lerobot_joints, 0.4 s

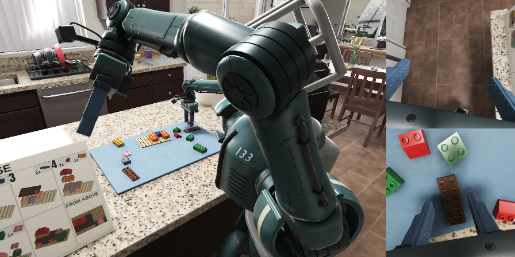R joints 83 119 -92 83 -85 82 -58, 152 -699 67, 1 0 -100, 37 -93 0, 47. L joints 156 5 -119 79 -61 104 -117, 432 96 451, 39 49 -78, 28 -87 -41, 110. Torso joints 438. Base. Camera 300 500 646, -13 -88 -46, -99 14 1
{"right_j1.pos": 83.4, "right_j2.pos": 118.7, "right_j3.pos": -92.2, "right_j4.pos": 83.5, "right_j5.pos": -85.3, "right_j6.pos": 81.9, "right_j7.pos": -57.6, "right_grip.pos": 43, "left_j1.pos": 156.1, "left_j2.pos": 5.3, "left_j3.pos": -118.7, "left_j4.pos": 79.2, "left_j5.pos": -61.1, "left_j6.pos": 104.4, "left_j7.pos": -117.5, "left_grip.pos": 100, "t1.pos": 437.7, "forward.pos": 0.0, "left.pos": 0.0, "turn_left.pos": 0.0}

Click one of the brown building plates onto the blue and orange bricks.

{"right_j1.pos": 83.4, "right_j2.pos": 120.0, "right_j3.pos": -95.5, "right_j4.pos": 82.0, "right_j5.pos": -84.7, "right_j6.pos": 79.0, "right_j7.pos": -60.5, "right_grip.pos": 43, "left_j1.pos": 156.1, "left_j2.pos": 5.4, "left_j3.pos": -118.7, "left_j4.pos": 79.2, "left_j5.pos": -61.1, "left_j6.pos": 104.4, "left_j7.pos": -117.5, "left_grip.pos": 100, "t1.pos": 437.6, "forward.pos": 0.0, "left.pos": 0.0, "turn_left.pos": 0.0}
